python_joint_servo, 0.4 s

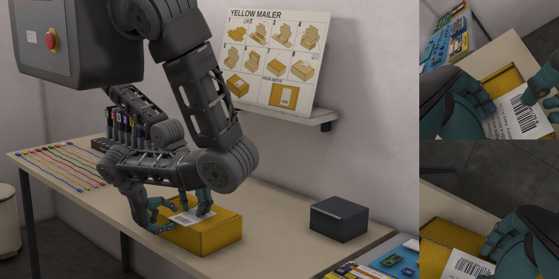R joints 20 16 -104 102 -13 -92 -69, 216 -3 845, 91 -12 -39, -38 6 -92, 27, tips 15 26 124, 24 67 125, 7 70 126, -10 40 66. L joints 47 35 -104 105 36 -30 10, 291 -4 845, 0 0 -100, -17 98 0, 36, tips 15 -21 125, 24 -72 125, 6 -72 125, -10 -40 66. Torso joints 524. Base. Camera -525 -1048 1440, 62 73 -29, 76 -65 -1
right.servo_j([0.347, 0.283, -1.813, 1.785, -0.227, -1.610, -1.207])
right.gripper.move(0.027)
right.move_thumb(0.015, 0.026, 0.124)
right.move_index(0.024, 0.067, 0.125)
right.move_middle(0.007, 0.070, 0.126)
right.move_ring(-0.010, 0.040, 0.066)
left.servo_j([0.822, 0.618, -1.820, 1.838, 0.622, -0.522, 0.167])
left.gripper.move(0.036)
left.move_thumb(0.015, -0.021, 0.125)
left.move_index(0.024, -0.072, 0.125)
left.move_middle(0.006, -0.072, 0.125)
left.move_ring(-0.010, -0.040, 0.066)
torso.move(0.524)
base.move(0.000, 0.000, 0.000)

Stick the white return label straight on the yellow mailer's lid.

right.servo_j([0.377, 0.311, -1.812, 1.842, -0.198, -1.604, -1.261])
right.gripper.move(0.026)
right.move_middle(0.006, 0.067, 0.125)
left.servo_j([0.822, 0.616, -1.822, 1.836, 0.625, -0.524, 0.166])
left.move_middle(0.005, -0.072, 0.126)
left.move_ring(-0.010, -0.041, 0.066)
